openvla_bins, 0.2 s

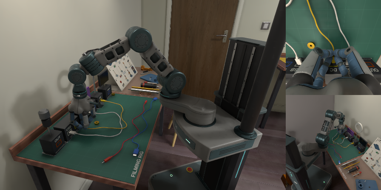R -281 144 835, -5 88 47, -86 20 -47, 8, tips 0 -10 157, 13 0 156, 0 17 158, -17 0 158. Base. Camera 1361, 0 -89 -46

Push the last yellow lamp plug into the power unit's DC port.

127 128 128 128 128 128 0 128 128 128 128 128 128 128 128 128 128 128 128 128 128 128
